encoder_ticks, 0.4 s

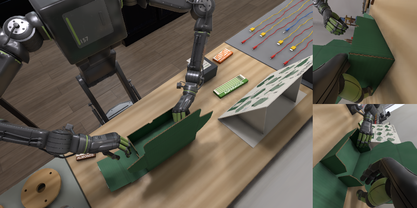R joints 60 60 -79 104 100 -33 -67, 485 -172 135, 41 12 -91, 4 99 15, 21, tips 15 29 124, 21 65 125, 4 64 125, -13 65 121, -27 67 109. L joints 72 45 -122 89 65 21 -39, 503 125 34, 65 -24 -72, 6 96 -27, 20, tips 15 -29 124, 21 -64 126, 4 -65 125, -13 -65 121, -28 -67 110. Torso joints 452. Base. Camera 819 -171 807, -52 28 -81, 60 80 -10
2730,2730,1151,3226,3184,1672,1283,21,15,29,124,21,65,125,4,64,125,-13,65,121,-27,67,109,2862,2562,655,3063,2789,2282,1605,20,15,-29,124,21,-64,126,4,-65,125,-13,-65,121,-28,-67,110,452,0,0,2048

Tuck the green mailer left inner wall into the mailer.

2658,2754,1266,3056,3534,1467,1041,21,15,28,124,21,65,125,4,64,125,-13,65,121,-28,67,109,2855,2561,657,3058,2788,2286,1598,20,14,-29,125,21,-64,126,4,-65,125,-13,-64,121,-27,-68,110,453,0,0,2048
